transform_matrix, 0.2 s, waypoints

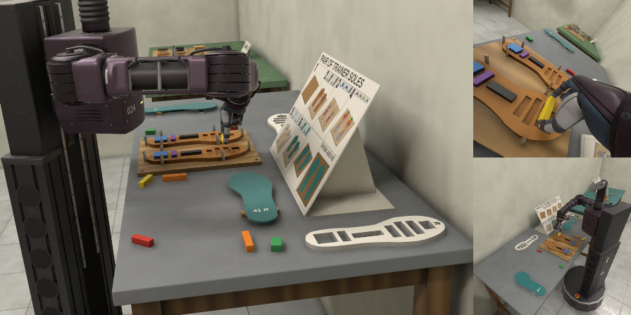R 282 190 63, -16 -6 -98, -34 94 0, 31, tips 12 9 104, 12 69 105, 5 38 53, -8 36 47, -18 35 42. Base. Camera 628 -1138 502, -22 91 -34, 98 21 -5
matrix: -0.927 -0.338 -0.164 0.282 -0.333 0.941 -0.057 0.190 0.174 0.001 -0.985 0.063; gripper: 0.031; thumb: 0.012 0.009 0.104; index: 0.012 0.069 0.105; middle: 0.005 0.038 0.053; ring: -0.008 0.036 0.047; little: -0.018 0.035 0.042
base: 0.000 0.000 0.000

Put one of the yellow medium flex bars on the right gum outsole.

matrix: -0.928 -0.336 -0.164 0.283 -0.331 0.942 -0.057 0.189 0.173 0.001 -0.985 0.063; gripper: 0.016; thumb: 0.013 0.024 0.102; index: 0.014 0.054 0.104; middle: 0.005 0.037 0.054; ring: -0.009 0.036 0.047
